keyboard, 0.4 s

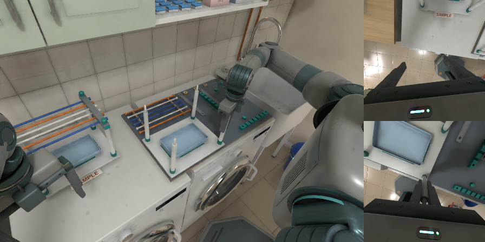R 227 610 594, 0 100 0, 63 0 77, 17. L -252 472 163, 0 100 0, 58 0 82, 128. Base. Camera 736, 5 70 71, 100 -7 0

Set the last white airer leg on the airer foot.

R> k1 e35 x5
